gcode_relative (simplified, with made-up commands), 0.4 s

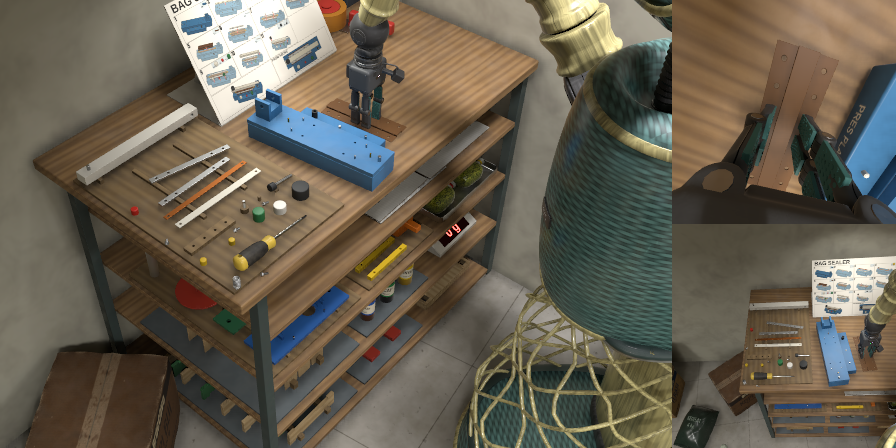R 503 -516 20, 0 0 -100, 57 82 1, 33. Base. Camera 601 1130 1276, -1 -71 -70, -100 1 0

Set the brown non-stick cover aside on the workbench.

G91 G1 X3.7 Y2.1 Z22.2 A0.0 B0.1 C0.5 S39.5
